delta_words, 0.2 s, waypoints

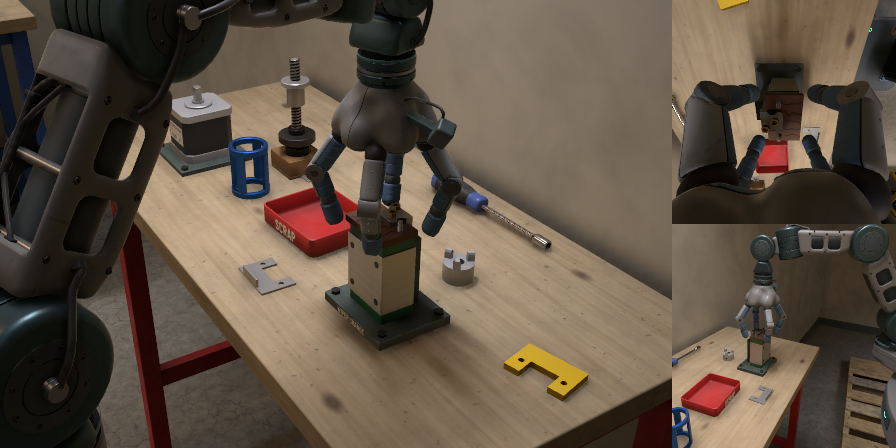R 48 442 793, 0 100 0, -97 0 24, 88, tips 0 -54 157, 53 0 157, 0 53 158, -54 0 157. Camera 1396, 0 50 87, 100 1 0

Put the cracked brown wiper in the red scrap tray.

R left 1 down 1 tipaway 0 close 23t500512500i488500500m500488500r512500500
